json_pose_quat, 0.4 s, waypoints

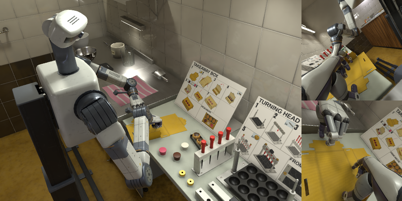R 422 53 15, 0 0 -100, 90 44 0, 49, tips 14 4 124, 15 91 125, 6 44 74, -9 40 66, -21 40 59. L 401 190 30, -11 -45 -89, 21 86 -46, 28, tips 16 -18 107, 16 -77 107, 6 -44 74, -10 -40 66, -21 -39 60. Base. Camera -112 -909 953, 41 73 -55, 85 -52 -6
{"right": {"position": [0.422, 0.053, 0.015], "rotation": [0.000, -0.528, -0.849, -0.002], "gripper": 0.049, "thumb": [0.014, 0.004, 0.124], "index": [0.015, 0.091, 0.125], "middle": [0.006, 0.044, 0.074], "ring": [-0.009, 0.040, 0.066], "little": [-0.021, 0.040, 0.059]}, "left": {"position": [0.401, 0.190, 0.030], "rotation": [0.027, -0.116, -0.965, 0.235], "gripper": 0.028, "thumb": [0.016, -0.018, 0.107], "index": [0.016, -0.077, 0.107], "middle": [0.006, -0.044, 0.074], "ring": [-0.010, -0.040, 0.066], "little": [-0.021, -0.039, 0.060]}, "base": [0.000, 0.000, 0.000]}

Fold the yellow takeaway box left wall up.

{"right": {"position": [0.421, 0.051, 0.009], "rotation": [0.000, -0.528, -0.849, 0.000], "gripper": 0.056, "thumb": [0.017, -0.002, 0.124], "index": [0.016, 0.094, 0.125], "ring": [-0.010, 0.041, 0.066]}, "left": {"position": [0.405, 0.205, 0.018], "rotation": [0.007, -0.110, -0.991, 0.081], "gripper": 0.027, "thumb": [0.016, -0.018, 0.106], "middle": [0.006, -0.044, 0.075], "ring": [-0.010, -0.041, 0.066]}}
